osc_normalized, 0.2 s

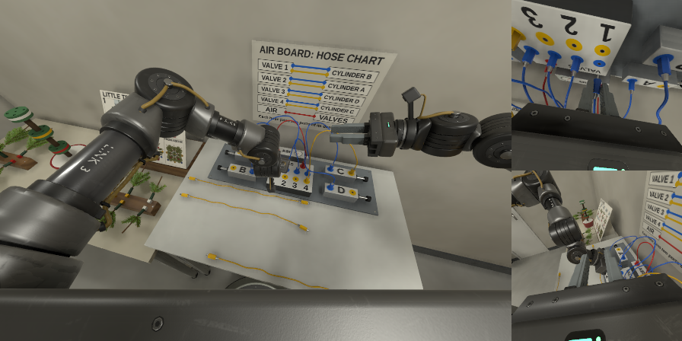R 480 -203 342, 33 90 -28, 94 -34 -1, 28. L 588 -80 104, 67 -22 -71, 31 95 0, 14. Base. Head 0 53. Camera 125 1 650, 61 0 -80, 0 -100 0

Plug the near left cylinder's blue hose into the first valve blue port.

[0.000, 0.000, 0.000, 0.000, 0.000, 0.000, 0.49, 0.008, -0.004, -0.054, 0.000, 0.000, 0.000, 1.00, 0.000, 0.000, 0.000, 0.000, 0.000]
